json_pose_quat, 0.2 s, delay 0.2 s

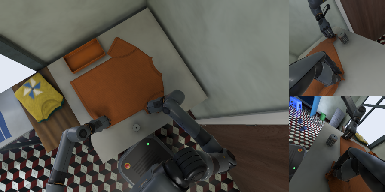R 288 -314 812, -1 1 -100, 57 82 0, 0, tips 15 39 123, 24 52 125, 6 52 125, -13 48 121. L 428 -63 801, 0 1 -100, 24 97 1, 0, tips 13 -38 124, 24 -49 125, 6 -52 125, -13 -48 121. Base. Camera 269 -220 2049, 9 -9 -99, -73 -69 0
{"right": {"position": [0.288, -0.314, 0.812], "rotation": [0.008, -0.300, -0.954, -0.002], "gripper": 0.000, "thumb": [0.015, 0.039, 0.123], "index": [0.024, 0.052, 0.125], "middle": [0.006, 0.052, 0.125], "ring": [-0.013, 0.048, 0.121]}, "left": {"position": [0.428, -0.063, 0.801], "rotation": [0.002, -0.121, -0.993, -0.004], "gripper": 0.000, "thumb": [0.013, -0.038, 0.124], "index": [0.024, -0.049, 0.125], "middle": [0.006, -0.052, 0.125], "ring": [-0.013, -0.048, 0.121]}, "base": [0.000, 0.000, 0.000]}

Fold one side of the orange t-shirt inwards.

{"right": {"position": [0.305, -0.319, 0.842], "rotation": [0.015, -0.272, -0.962, -0.004], "thumb": [0.023, 0.079, 0.100], "index": [0.022, 0.027, 0.112], "middle": [0.006, 0.040, 0.118], "ring": [-0.012, 0.048, 0.120]}, "left": {"position": [0.436, -0.064, 0.816], "rotation": [0.002, -0.116, -0.993, -0.003], "thumb": [0.023, -0.079, 0.100], "index": [0.022, -0.025, 0.112], "middle": [0.006, -0.039, 0.118], "ring": [-0.012, -0.048, 0.121]}}
